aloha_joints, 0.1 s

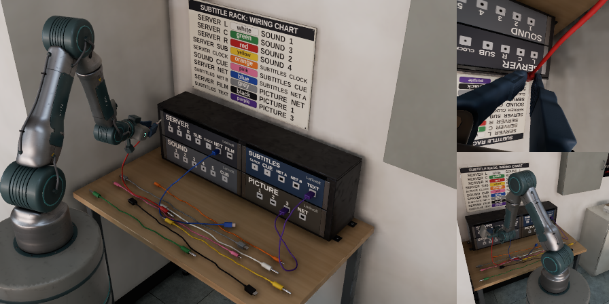R joints -7 32 135 5 -56 9, 630 58 255, 93 5 -37, 1 99 16, 12. Torso joints 232. Base. Camera -738 -980 1170, 76 40 -52, 46 -89 -1
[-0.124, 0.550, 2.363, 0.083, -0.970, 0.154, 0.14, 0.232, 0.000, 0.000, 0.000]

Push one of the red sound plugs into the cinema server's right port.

[-0.066, 0.637, 2.273, 0.096, -0.881, 0.158, 0.08, 0.232, 0.000, 0.000, 0.000]
